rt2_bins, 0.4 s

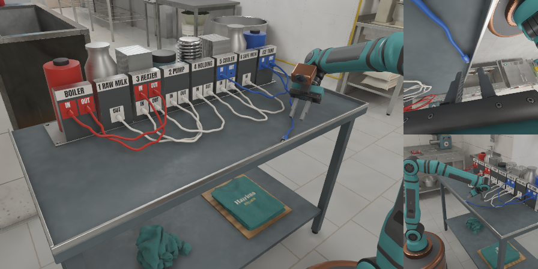R 552 72 82, -48 52 -71, -75 -67 2, 28. Camera -304 639 568, 84 -21 -51, -23 -97 2

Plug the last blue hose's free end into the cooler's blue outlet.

0 128 128 127 127 128 129 190
